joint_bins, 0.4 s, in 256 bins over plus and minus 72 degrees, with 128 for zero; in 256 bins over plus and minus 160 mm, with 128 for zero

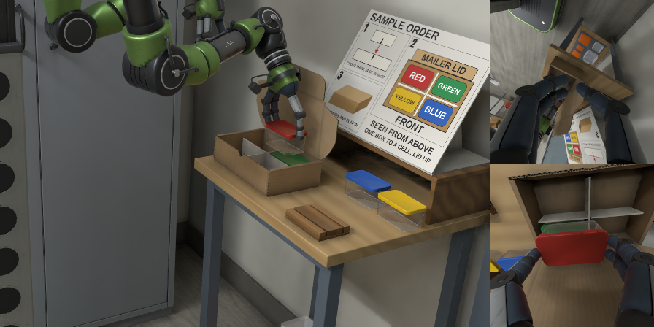R joints -20 11 92 -43 -104 -77, 545 -139 133, 17 0 -98, -1 100 -1, 97, tips 0 -57 146, 12 57 147, -12 57 147. L joints 2 5 117 7 -87 -149, 520 164 237, -3 -42 -91, 92 35 -19, 10, tips 0 14 145, 12 -13 146, -12 -13 146. Torso joints 735. Base. Camera -434 -1483 706, 50 78 -38, 85 -52 7

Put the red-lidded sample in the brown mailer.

115 137 115 129 123 140 165 128 128 128 128 128 128 128 128 128 128 128 128 128 128 128 21 128 128 128 128 128 128 128 128 128 128 128 128 128
